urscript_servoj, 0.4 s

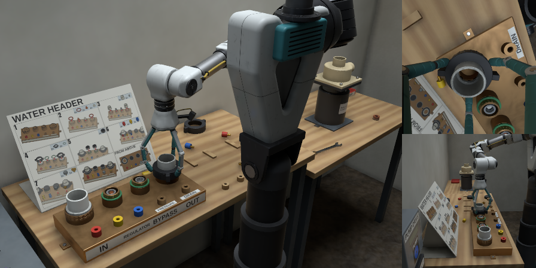R joints 71 23 -104 123 63 -83 -18, 373 38 88, 0 -1 -100, -53 85 -1, 84, tips 0 -48 199, 42 24 199, -42 24 199. Torso joints 499. Base. Camera -527 676 787, 67 -58 -47, -65 -76 1
servoj([1.2332, 0.3944, -1.8119, 2.1441, 1.1070, -1.4545, -0.3140])
rq_move(133)
set_thumb([0.000, -0.048, 0.199])
set_index([0.042, 0.024, 0.199])
set_middle([-0.042, 0.024, 0.199])
set_torso([0.499])
set_base([0.000, 0.000, 0.0000])

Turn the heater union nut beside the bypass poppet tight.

servoj([1.0779, 0.4115, -1.6589, 2.1403, 1.0427, -1.5840, 0.7382])
rq_move(154)
set_thumb([0.000, -0.033, 0.198])
set_index([0.024, 0.013, 0.196])
set_middle([-0.025, 0.014, 0.197])
